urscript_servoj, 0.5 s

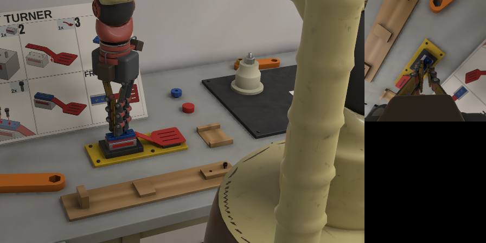R joints 12 43 32 71 0 35 -120, 669 -135 892, -1 1 -100, 95 31 -1, 9. Torso joints 376. Camera -262 595 1594, 61 -61 -51, -70 -72 3
servoj([0.2112, 0.7522, 0.5510, 1.2325, 0.0074, 0.6097, -2.1028])
rq_move(238)
set_torso([0.376])

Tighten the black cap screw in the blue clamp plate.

servoj([0.2113, 0.7365, 0.5617, 1.2507, 0.0116, 0.5964, -0.9230])
rq_move(255)
